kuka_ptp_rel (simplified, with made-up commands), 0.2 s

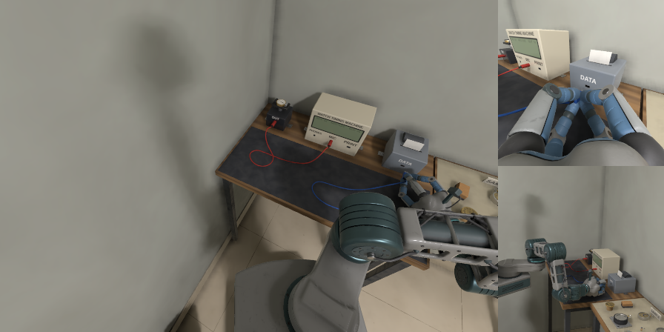R joints 36 68 73 96 -85 18 52, 445 -427 856, 99 6 -14, -5 -73 -68, 3, tips 0 -15 157, 10 0 155, 0 8 155, -16 0 158. Torso joints 548. Base. Camera 15 160 1513, 61 -2 -79, -3 -100 0

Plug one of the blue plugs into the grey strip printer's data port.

PTP_REL {A1 11.14, A2 -15.02, A3 0.03, A4 4.84, A5 1.17, A6 -3.80, A7 -4.28}
GRIP(0.0)
SET_thumb({thumb_x 0.0, thumb_y 0.8, thumb_z 0.1})
SET_index({index_x 0.2, index_y 0.0, index_z 0.2})
SET_middle({middle_x 0.0, middle_y 0.3, middle_z 0.1})
SET_ring({ring_x 0.8, ring_y 0.0, ring_z 0.1})
SET_torso({t1 2.0})
